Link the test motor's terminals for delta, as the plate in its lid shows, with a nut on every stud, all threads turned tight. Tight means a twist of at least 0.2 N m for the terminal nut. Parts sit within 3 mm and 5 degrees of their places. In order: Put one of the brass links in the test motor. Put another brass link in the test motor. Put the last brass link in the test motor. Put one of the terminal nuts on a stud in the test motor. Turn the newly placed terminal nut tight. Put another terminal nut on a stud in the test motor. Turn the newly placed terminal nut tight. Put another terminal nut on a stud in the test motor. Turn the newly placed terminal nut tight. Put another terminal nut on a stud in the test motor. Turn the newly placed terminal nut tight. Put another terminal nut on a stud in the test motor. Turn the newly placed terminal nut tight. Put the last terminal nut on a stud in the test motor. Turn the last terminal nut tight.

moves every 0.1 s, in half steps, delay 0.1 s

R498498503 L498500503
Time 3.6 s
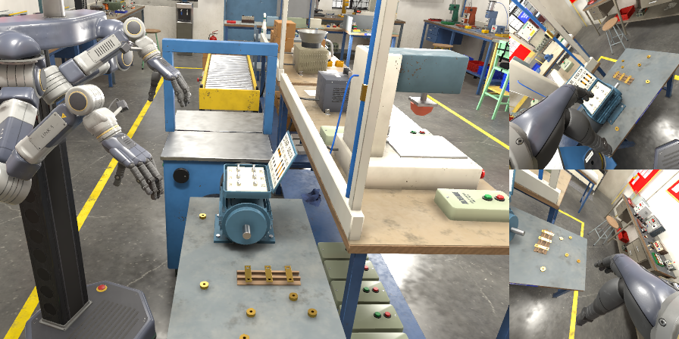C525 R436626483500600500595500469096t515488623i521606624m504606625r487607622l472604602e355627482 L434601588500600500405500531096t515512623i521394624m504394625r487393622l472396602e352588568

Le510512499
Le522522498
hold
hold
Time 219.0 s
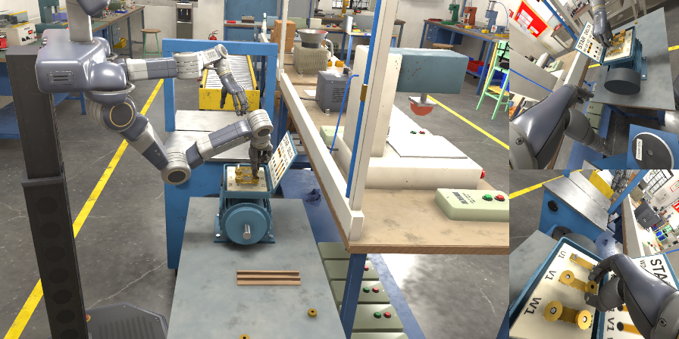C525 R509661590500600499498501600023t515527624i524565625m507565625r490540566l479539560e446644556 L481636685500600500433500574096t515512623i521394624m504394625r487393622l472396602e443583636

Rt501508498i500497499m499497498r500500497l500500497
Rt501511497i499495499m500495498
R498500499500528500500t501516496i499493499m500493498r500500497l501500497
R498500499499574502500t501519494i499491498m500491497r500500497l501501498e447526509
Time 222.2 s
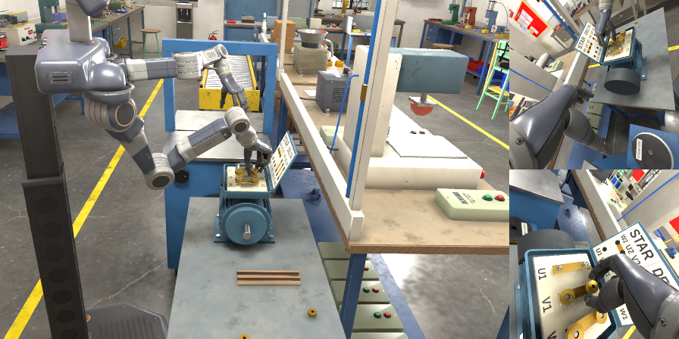C525 R508661590500600499557501582030t515524624i524570625m506570625r490540563l479539558e433650557 L481636685500600500433500574096t515512623i521394624m504394625r487393622l472396602e443583636

R499496497502406501500i500495500m500495500
R500496496502456501500t500502500i499500500m500500499
R497498496t501508498i499497499m500497498r500500498l500500498
Rt502517495i499493497m500494497r500500497l501500497
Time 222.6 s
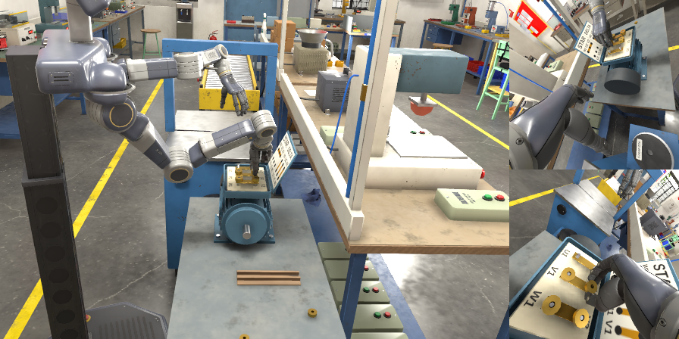C525 R509661590500600499497501600023t515527624i524565625m506565625r490540566l479539560e446644557 L481636685500600500433500574096t515512623i521394624m504394625r487393622l472396602e443583636

R497498498500500500500t501514496i499493498
R498498499500526500500t502515496i499493498m499492498r500500497l501501497
R498498499500574500500r500500497
R497498498500608500500t502516495i499492498l500500498e421534506
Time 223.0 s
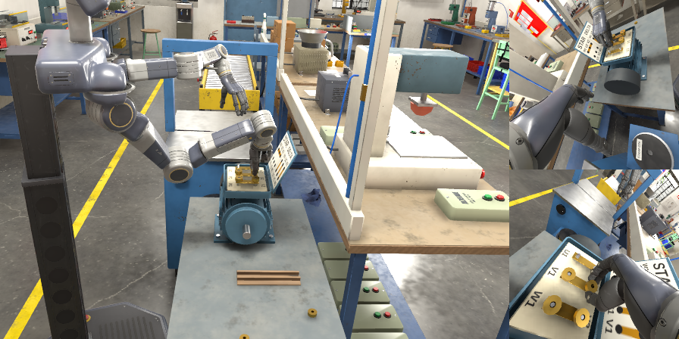C525 R509661590500600499504501600019t515529624i523563625m506564624r490540563l479540557e445645557 L481636685500600500433500574096t515512623i521394624m504394625r487393622l472396602e443583636

R496500500500618500500t502518495i499491498m500492498r500500497l500500498
R497500501500618500500t502520493i498490497m500491496l500500498
R498500499498618499500t504520493i498490497m500490496r500501497l500501498
R498500499498618499500t504518494i498492497m500491496l500501498
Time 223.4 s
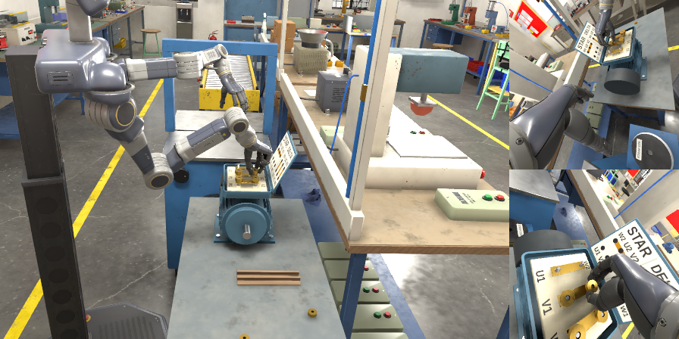C525 R508661590499600500577501563017t513530624i524563625m505563625r490540559l479540554e428651557 L481636685500600500433500574096t515512623i521394624m504394625r487393622l472396602e443583636

R498500499500618500500t504516496i499492498m501492497r500501498l500501498
R497500501500620500500t503514496i499493498m501493497r500501499
R497500501497620501500t503513496m500494497r500501499l500501499e507446566
R499500502497618501500t502512497i498494498m500494498r500501499
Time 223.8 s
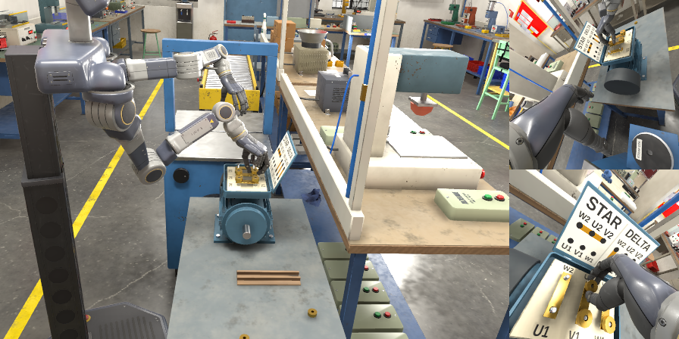C525 R508661590499600502598501480018t514530624i524563625m506563625r490541557l478541551e422648564 L481636685500600500433500574096t515512623i521394624m504394625r487393622l472396602e443583636

R499500502499618502500t502511497r499501499
R498500499499620502500
R498500499499620502500t504511497
R498498499499592502500t502505499i500497499m500497499
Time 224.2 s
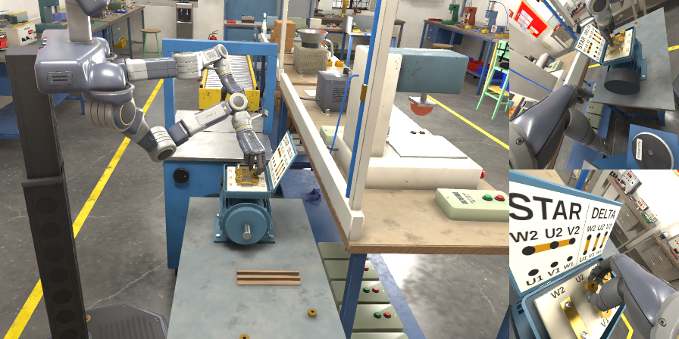C525 R509661590501600501535501406018t514530624i524564625m506564625r490542556l478542551e435628579 L481636685500600500433500574096t515512623i521394624m504394625r487393622l472396602e443583636

R498498499499544502500t499500500i500499500m500499500r501500500
R498498499499484502500t500498500i500501500m500501500
R498500499501426503500t500497500i499503500m500502500
R497500498502392501500t500496500i500504500m500504500e429580472
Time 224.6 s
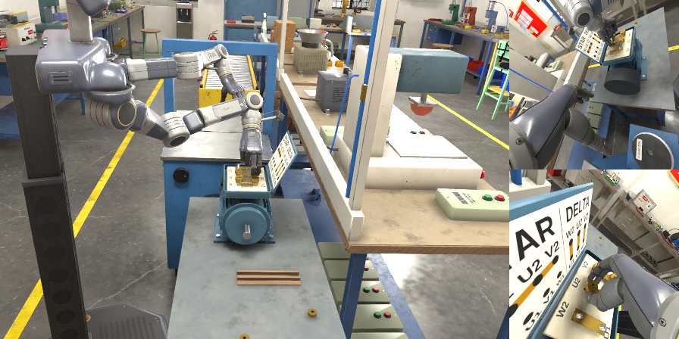C525 R509661591500600501520501402022t513528624i524565625m506566625r490542556l478542551e434629578 L481636685500600500433500574096t515512623i521394624m504394625r487393622l472396602e443583636

R497498498500382500500t500497500i500503500
R497498496498382499500
R498498495500382500500r500499502l500499501
R498498495500382500500r500498502
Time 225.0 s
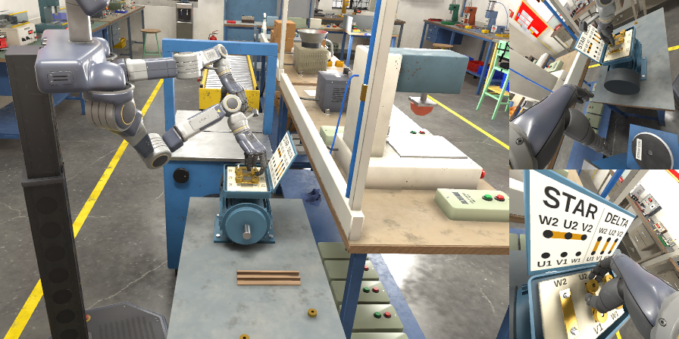C525 R508661591499600501583501444028t513525624i524568625m506569625r491542556l478542551e423642571 L481636685500600500433500574096t515512623i521394624m504394625r487393622l472396602e443583636

R500498496500382500500t501499500i500501500r500498506l501498505
R500498496500382500500l500499503
R498498495502382501500l501498504e535508478
R499500497502382501500r499500502l501498503
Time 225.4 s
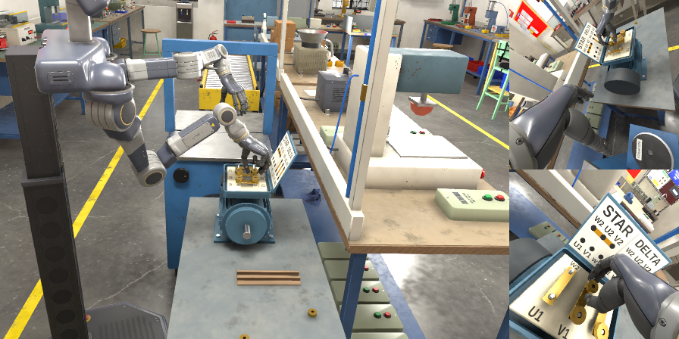C525 R508661591499600499596501529029t514525624i524569625m506569625r491540561l478540555e423651560 L481636685500600500433500574096t515512623i521394624m504394625r487393622l472396602e443583636

R499500497502382501500r499500502
R499500497502382501500t501504501i500496500m500495500r500500504l500500503
R499498497502380501500e590456502
R500496496502408501500i500496500m500495500
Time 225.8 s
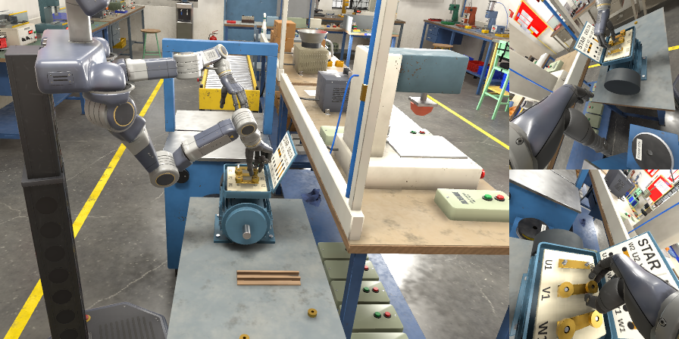C525 R508661591500600499538501593028t514525624i524568625m506568625r490540564l479538558e437648557 L481636685500600500433500574096t515512623i521394624m504394625r487393622l472396602e443583636

R500496496502456501500t500503499i499500500m500500499
Rt501510497i499497499m500497498r500500498l500501499
Rt501517495i499493498m500494497r500500497l501500497
Rt502521493i499490497m500492497
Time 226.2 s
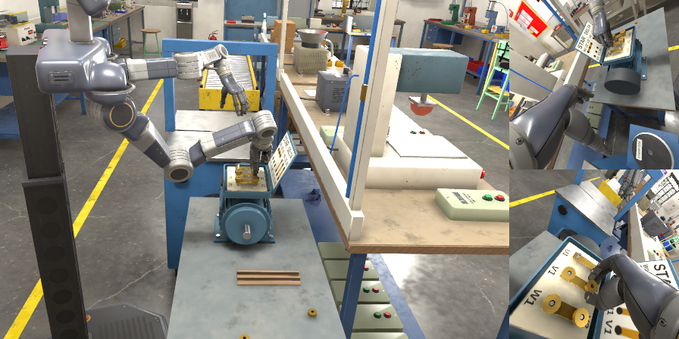C525 R509661590500600499496501600021t515529624i523565625m506564624r490540566l479539559e446643557 L481636685500600500433500574096t515512623i521394624m504394625r487393622l472396602e443583636

R497498501500526500500m500492497r500500497l501501497
R497498501500574500500t503522493i499488497m500490497r500500497l501500497
R496498500500606500500l500500498e421536506
R496498500500618500500t503521493i498490497r500500497l500500498
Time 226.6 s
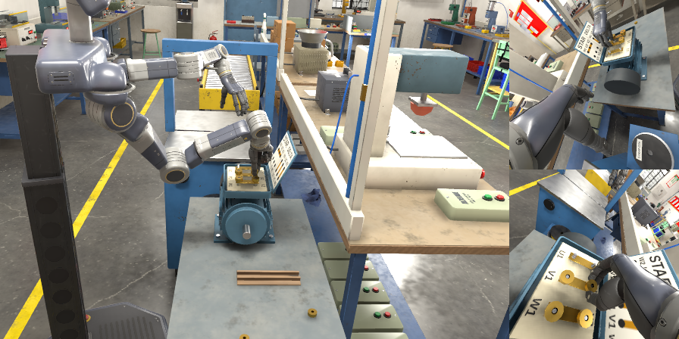C525 R509661590500600499522501598017t514530624i524564625m506562624r491540562l479540555e441646557 L481636685500600500433499574096t515512623i521394624m504394625r487393622l472396602e443583636

R496500500500620500500t504518494i498491497m499493497l500500498
R497500501500620500500t505514496i499493498m499494498r500500497l500501498
R497498501500620500500t505511497i499495498m500495498r499501498l500501498
R497498501498620499500t504510498i499495499m500496499
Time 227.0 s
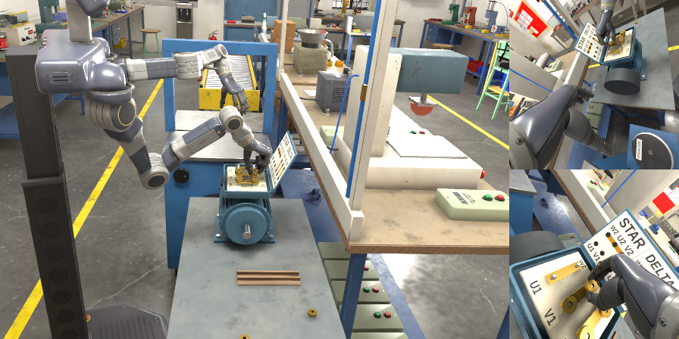C525 R508661590498600500594501535018t514530624i524564625m506562624r491540558l479540553e423651560 L481636685500600500433500574096t515512623i521394624m504394625r487393622l472396602e443583636

R498500503498620499500t503509498m500497499r500501499l500501499e486462554
R498500503498620499500i499495499r500501499
R499500502498620499500t503509498l500501499
R499500502498620499500t504507498i499496499r500501499
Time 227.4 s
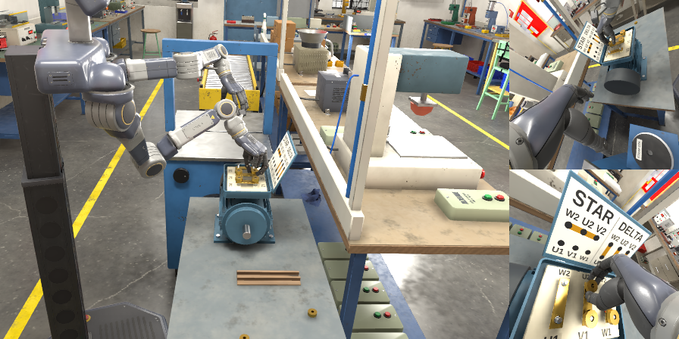C525 R508661590499600501591502459018t514530624i523564625m506563625r490541557l478541551e422645568 L481636685500600500433500574096t515512623i521394624m504394625r487393622l472396602e443583636

R500500500500620500500m500497499r500501499
R500500500500620500500r500502499
R500498500498592499500t502503499i500498499m500498499r500501500
R500496500498544499500t499500500i500499500m500499500r500499501
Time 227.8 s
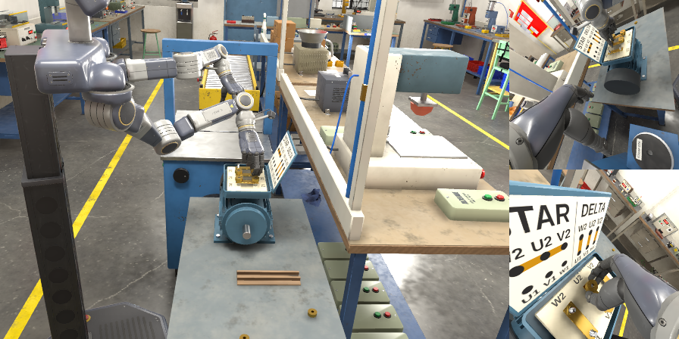C525 R508661590500600501525501403019t514530624i523565625m506563625r490542556l478542551e434627579 L481636685500600500433500574096t515512623i521394624m504394625r487393622l472396602e443583636

R499498497500486500500t500498500i500501500m500501500
R497500496502428501500t500497500i500502500m500502500r500499500e447554489
R497498498502394501500t500496500i500504500m500504500
R497498498500384500500
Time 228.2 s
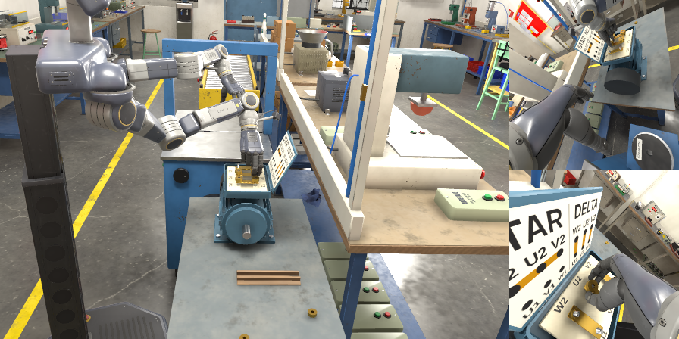C525 R509661591499600501530501405023t514528624i523567626m505566625r490541557l478542551e433629579 L481636685500600500433500574096t515512623i521394624m504394625r487393622l472396602e443583636

R499498497498380499500i500502500
R500498496500380500500t501498500r500499502l500499501
R498498495500382500500m500501500r500499506l500499503
R498498495501382498500l500499503
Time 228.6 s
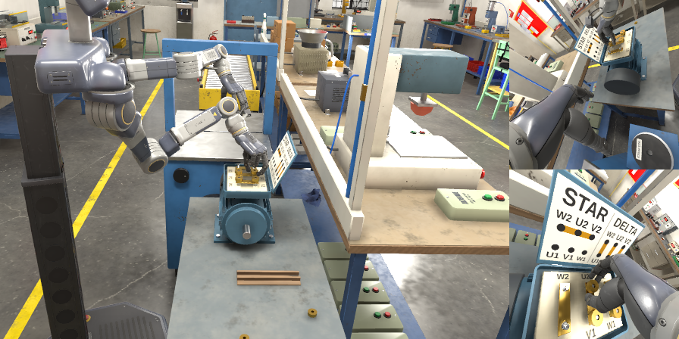C525 R508661591499600500593502464029t514525624i523570625m506568625r491541557l478541551e422645568 L481636685500600500433500574096t515512623i521394624m504394625r487393622l472396602e443583636

R497498496501382498500m501501500l501499506e517522466
R499500497500382500500r500500502l500500504
R499500497502382501500r500500502l500500503
R500500496501382503500l500500502
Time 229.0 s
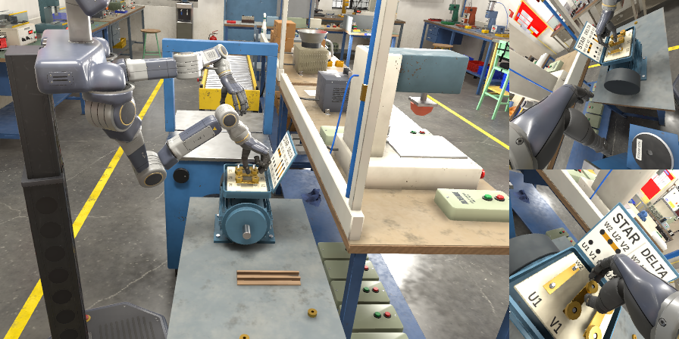C525 R508661591500600499587501549030t514524624i524570625m506569625r491540563l479540557e424651559 L481636685500600500433500574096t515512623i521394624m504394625r487393622l472396602e443583636

R500500496501382503500t501504500i500495500m500495500r499500503l501499502e585466504
R499500497502382501500
R499496497502408501500i500495500m500495500
R498496495502454501500t500501500i500499500m500499500
